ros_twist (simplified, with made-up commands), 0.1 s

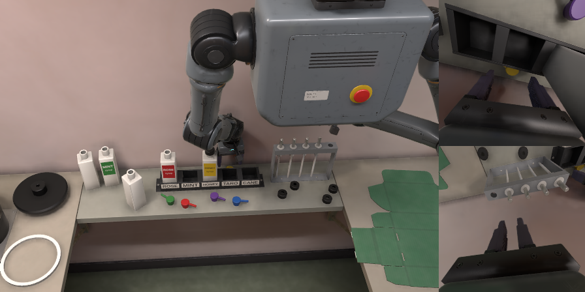R 346 -165 304, 45 1 -89, 0 100 1, 24. L 396 166 61, 12 1 -99, -9 100 0, 73. Base. Camera -810 295 1336, 71 -5 -70, -7 -100 1

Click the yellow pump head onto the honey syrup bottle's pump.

right_twist: {linear: {x: 0.000, y: 0.000, z: 0.000}, angular: {x: 0.00, y: 0.00, z: 0.00}}
right_gripper: {position: 0.024}
left_twist: {linear: {x: -0.034, y: -0.059, z: 0.000}, angular: {x: -0.03, y: 0.39, z: -0.43}}
left_gripper: {position: 0.073}
cmd_vel: {linear: {x: 0.000, y: 0.000}, angular: {z: 0.00}}
